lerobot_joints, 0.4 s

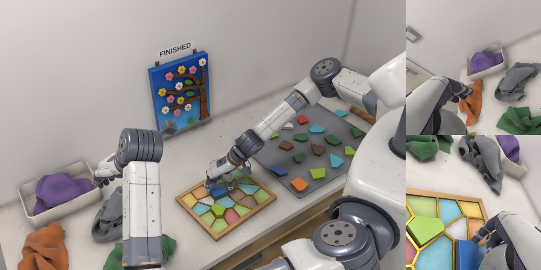R joints 80 34 -115 95 45 -32 53, 560 -75 34, -1 0 -100, 80 60 0, 33, tips 15 13 125, 15 77 125, 6 45 63, -10 43 56, -22 42 51. L joints 67 53 -40 110 59 -97 40, 565 284 358, 0 0 -100, -100 0 0, 96, tips 15 12 123, 21 -106 124, 4 -106 125, -12 -107 122, -28 -104 102. Torso joints 747. Base. Camera 13 650 1028, 49 -59 -63, -79 -61 -5
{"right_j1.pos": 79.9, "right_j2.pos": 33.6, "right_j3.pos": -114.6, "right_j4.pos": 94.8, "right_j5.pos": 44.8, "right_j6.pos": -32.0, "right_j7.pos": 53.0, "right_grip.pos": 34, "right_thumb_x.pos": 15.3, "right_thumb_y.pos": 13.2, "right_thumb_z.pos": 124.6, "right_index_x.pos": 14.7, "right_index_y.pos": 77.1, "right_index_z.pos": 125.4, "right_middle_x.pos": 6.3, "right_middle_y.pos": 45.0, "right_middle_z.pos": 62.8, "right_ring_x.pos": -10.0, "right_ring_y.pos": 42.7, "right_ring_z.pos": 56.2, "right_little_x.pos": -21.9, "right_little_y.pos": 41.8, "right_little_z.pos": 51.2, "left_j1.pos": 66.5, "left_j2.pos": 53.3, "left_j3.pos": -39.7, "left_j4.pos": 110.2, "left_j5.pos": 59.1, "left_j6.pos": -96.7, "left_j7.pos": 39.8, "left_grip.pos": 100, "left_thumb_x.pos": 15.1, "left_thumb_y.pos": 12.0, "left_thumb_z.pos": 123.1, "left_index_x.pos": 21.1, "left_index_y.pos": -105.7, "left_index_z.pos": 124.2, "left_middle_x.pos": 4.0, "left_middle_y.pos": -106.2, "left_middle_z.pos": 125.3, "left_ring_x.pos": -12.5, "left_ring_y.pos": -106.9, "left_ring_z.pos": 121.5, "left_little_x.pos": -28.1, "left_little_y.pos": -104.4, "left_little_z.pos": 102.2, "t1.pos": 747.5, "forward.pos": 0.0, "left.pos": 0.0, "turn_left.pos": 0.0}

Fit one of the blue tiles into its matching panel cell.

{"right_j1.pos": 79.9, "right_j2.pos": 33.6, "right_j3.pos": -114.6, "right_j4.pos": 94.8, "right_j5.pos": 44.7, "right_j6.pos": -32.1, "right_j7.pos": 53.1, "right_grip.pos": 43, "right_thumb_x.pos": 15.1, "right_thumb_y.pos": 7.3, "right_thumb_z.pos": 124.7, "right_index_x.pos": 14.5, "right_index_y.pos": 84.0, "right_index_z.pos": 125.6, "right_middle_x.pos": 6.3, "right_middle_y.pos": 44.6, "right_middle_z.pos": 65.3, "right_ring_x.pos": -9.9, "right_ring_y.pos": 40.9, "right_ring_z.pos": 57.8, "right_little_x.pos": -21.2, "right_little_y.pos": 40.8, "right_little_z.pos": 52.3, "left_j1.pos": 66.5, "left_j2.pos": 53.3, "left_j3.pos": -39.7, "left_j4.pos": 110.2, "left_j5.pos": 59.1, "left_j6.pos": -96.7, "left_j7.pos": 39.8, "left_grip.pos": 100, "left_thumb_x.pos": 15.1, "left_thumb_y.pos": 12.0, "left_thumb_z.pos": 123.1, "left_index_x.pos": 21.1, "left_index_y.pos": -105.7, "left_index_z.pos": 124.2, "left_middle_x.pos": 4.0, "left_middle_y.pos": -106.2, "left_middle_z.pos": 125.3, "left_ring_x.pos": -12.5, "left_ring_y.pos": -106.9, "left_ring_z.pos": 121.5, "left_little_x.pos": -28.1, "left_little_y.pos": -104.4, "left_little_z.pos": 102.2, "t1.pos": 747.5, "forward.pos": 0.0, "left.pos": -0.1, "turn_left.pos": 0.0}
